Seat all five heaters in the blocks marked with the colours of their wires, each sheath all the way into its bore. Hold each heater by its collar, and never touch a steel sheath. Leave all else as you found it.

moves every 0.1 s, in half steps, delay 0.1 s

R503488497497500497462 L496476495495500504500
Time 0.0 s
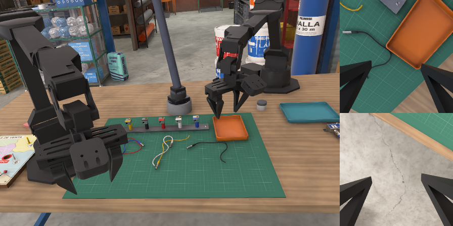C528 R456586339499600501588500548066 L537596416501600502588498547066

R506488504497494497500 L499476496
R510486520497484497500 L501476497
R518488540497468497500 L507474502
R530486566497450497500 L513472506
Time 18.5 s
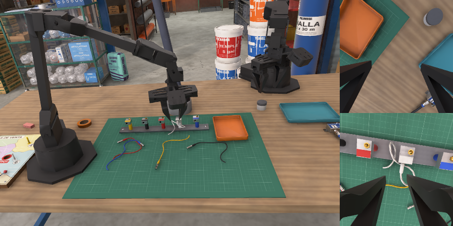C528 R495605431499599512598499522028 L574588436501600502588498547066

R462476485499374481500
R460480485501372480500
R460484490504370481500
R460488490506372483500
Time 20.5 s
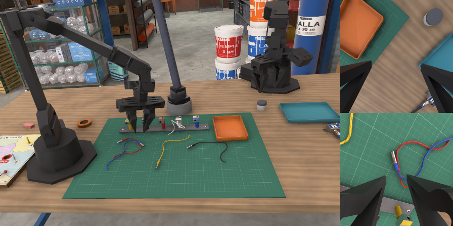C528 R465610425478598499415481451028 L574588436501600502588498547066

hold
R499504503
hold
hold
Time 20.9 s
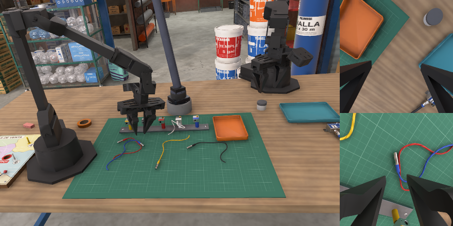C528 R465612425478597499418480446028 L574588436501600502588498547066

R497512499499500498492
R496524495499504498500
R495532491499506498500
R495532491
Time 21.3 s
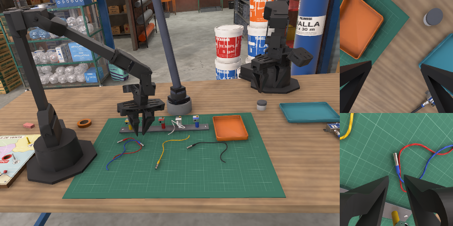C528 R464613425478598499418481446020 L574588436501600502588498547066

R497524493
R499516496
R499508498500504500500
hold
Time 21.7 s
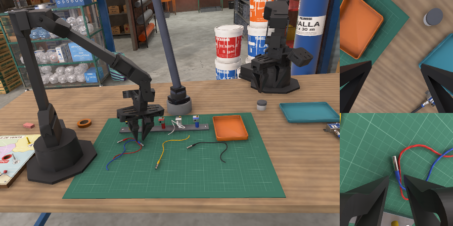C528 R463618424478598499417481447020 L574588436501600502588498547066

hold
hold
R498502501500502500500
R497502503
R495502504500500500500
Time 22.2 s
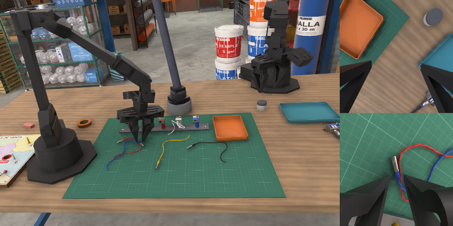C528 R463619424478598499417480448020 L574588436501600502588498547066

hold
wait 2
R500502504
R500504504500500500480
hold
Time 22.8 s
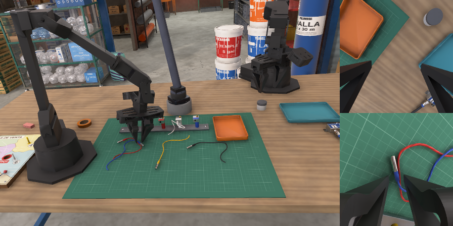C528 R463619424478597499417480448020 L574588436501600502588498547066

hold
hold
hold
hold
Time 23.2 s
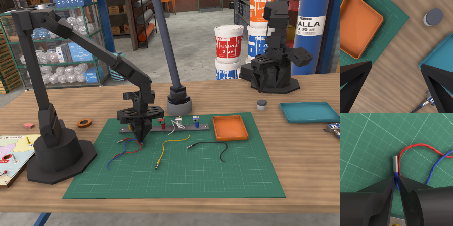C528 R463619425478598499417480448004 L574588436501600502588498547066

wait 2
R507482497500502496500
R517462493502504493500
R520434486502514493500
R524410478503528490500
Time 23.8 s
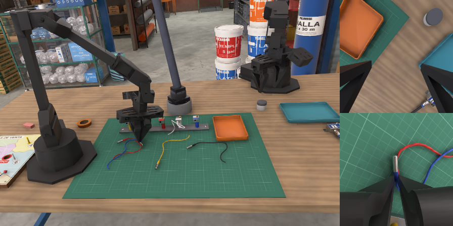C528 R463618424477597499417480448004 L574588436501600502588498547066

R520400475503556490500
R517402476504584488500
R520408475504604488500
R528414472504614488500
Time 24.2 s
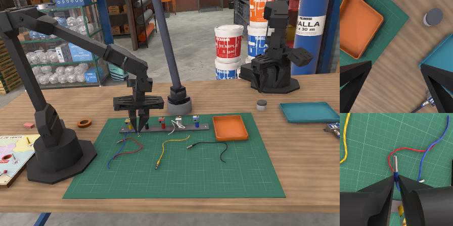C528 R464605421481598505404482476005 L574588436501600502588498547066

R538420470502618489500
R547428467500618489500
R558442467498618490500
R565452464497618493500
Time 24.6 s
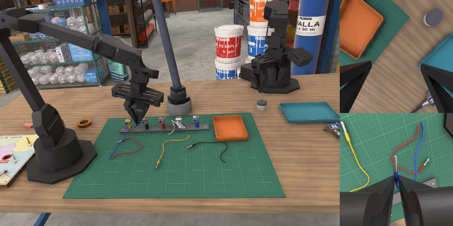C528 R468596416490598514409485540004 L574588436501600502588498547066

R570460464497618493500
R572464464495616493500
R575468467496616495500
R576470470494616496500
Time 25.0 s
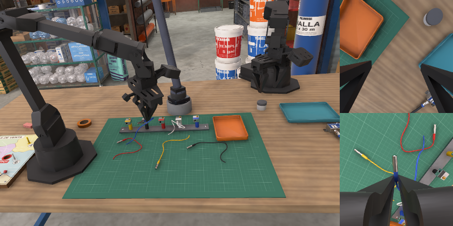C528 R477591411501599515453487587004 L574588436501600502588498547066

R576474481494616496500
R577480494493614498500
R578486508494610500500
R581490520494610502500
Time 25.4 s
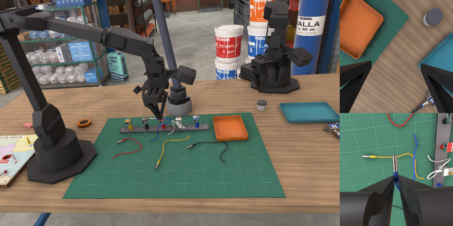C528 R487589408507599508518491598004 L574588436501600502588498547066

R580496525495610504500
R577502526495612504500
R573506527496612506500
R569508529498612505500
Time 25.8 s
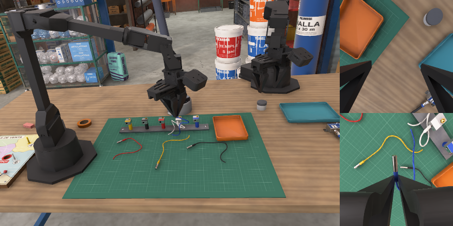C528 R498591411505600501574496567004 L574588436501600502588498547066

R565514530498608505500
R560524533500600504500
R549544537500576504500
R537562541501550504500
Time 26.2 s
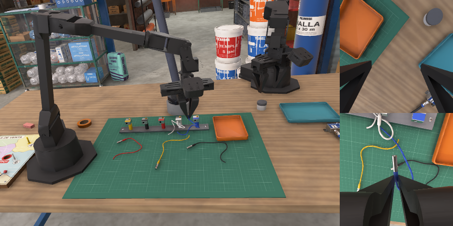C528 R507596415499600499599501512004 L574588436501600502588498547066

R528570545500528500500
R524562546
R522538545502504493500
R518516540502500493500
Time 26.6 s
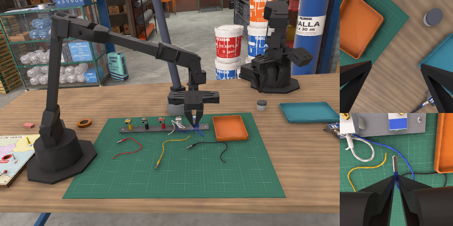C528 R510608421496600499600504495004 L574588436501600502588498547066

R514500531
R513494523
hold
hold
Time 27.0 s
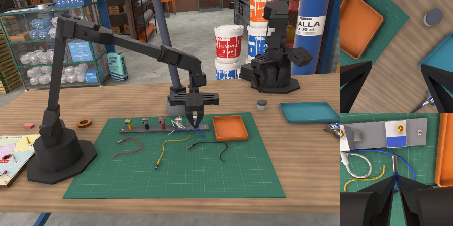C528 R511611425497600499600503495004 L574588436501600502588498547066

hold
R512484508
hold
R513484506502502495500
R514484503504504494500
R512484508505502496500
R511484513
